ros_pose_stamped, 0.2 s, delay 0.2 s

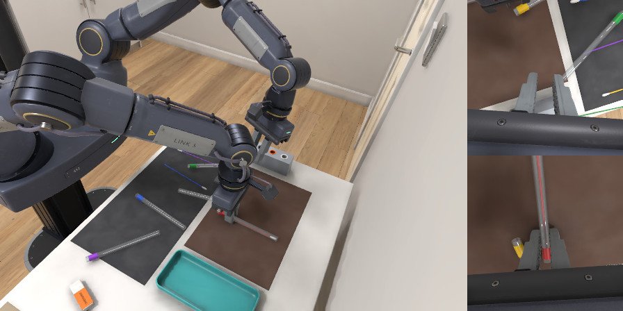R 579 13 16, 2 -1 -100, 0 -100 1, 11. L 566 160 94, -15 -22 -96, -93 37 6, 19. Camera 753 -396 651, -29 65 -70, 88 46 6
right_pose: {position: {x: 0.5791, y: 0.0129, z: 0.0156}, orientation: {x: 1.000, y: -0.002, z: 0.010, w: 0.003}}
right_gripper: {position: 0.0108}
left_pose: {position: {x: 0.5661, y: 0.1604, z: 0.0935}, orientation: {x: 0.561, y: -0.817, z: 0.048, w: 0.126}}
left_gripper: {position: 0.0191}

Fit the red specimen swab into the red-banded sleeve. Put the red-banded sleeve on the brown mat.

right_pose: {position: {x: 0.5788, y: 0.0128, z: 0.0147}, orientation: {x: 1.000, y: -0.001, z: 0.010, w: 0.002}}
right_gripper: {position: 0.0214}
left_pose: {position: {x: 0.6082, y: 0.1798, z: 0.0637}, orientation: {x: 0.230, y: -0.973, z: 0.015, w: 0.022}}
